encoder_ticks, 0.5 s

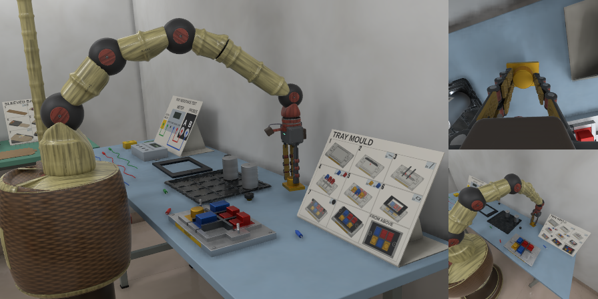R joints 11 44 23 60 0 53 -3, 756 -145 893, 0 0 -100, -16 -99 0, 40. Torso joints 252. Base. Camera -35 -1548 1376, 35 91 -23, 92 -37 -7
2178,2548,2315,2726,2050,2649,2019,40,252,0,0,2048

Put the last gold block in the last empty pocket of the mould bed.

2244,2350,2369,2905,2049,2615,2239,30,252,0,0,2048
